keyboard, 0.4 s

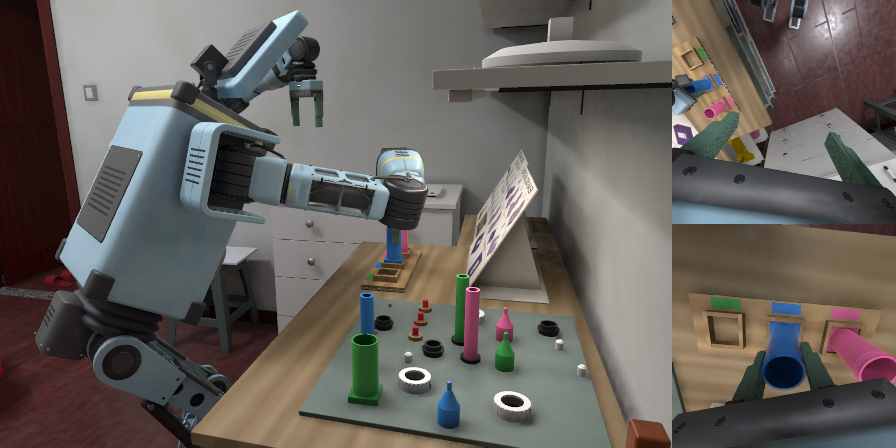R 149 378 1360, 0 100 -1, -2 1 100, 41. L -88 74 1560, 0 100 0, -60 0 80, 110. Base. Camera 476, -1 24 97, 100 3 0

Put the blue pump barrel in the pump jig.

R> f9 x10
